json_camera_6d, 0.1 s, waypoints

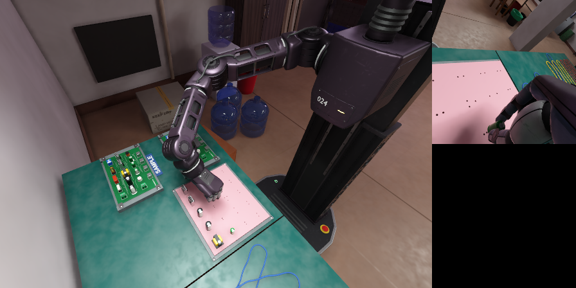R -11 158 656, -1 69 72, 89 33 -31, 2, tips 13 28 105, 13 49 106, 6 37 57, -8 34 51, -18 33 45. Base. Camera 640, 1 -69 -73
{"arm": {"position": [-0.011, 0.158, 0.656], "rotation": [0.453, -0.641, 0.619, 0.891, 0.334, -0.307], "gripper": 0.002, "thumb": [0.013, 0.028, 0.105], "index": [0.013, 0.049, 0.106], "middle": [0.006, 0.037, 0.057], "ring": [-0.008, 0.034, 0.051], "little": [-0.018, 0.033, 0.045]}, "base": [0.000, 0.000, 0.000]}

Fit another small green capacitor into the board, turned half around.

{"arm": {"position": [-0.016, 0.142, 0.662], "rotation": [0.594, -0.578, 0.560, 0.804, 0.434, -0.405], "gripper": 0.000, "thumb": [0.014, 0.041, 0.101], "index": [0.015, 0.037, 0.102], "middle": [0.006, 0.037, 0.055], "ring": [-0.008, 0.034, 0.049], "little": [-0.018, 0.033, 0.045]}, "base": [0.000, 0.000, 0.000]}
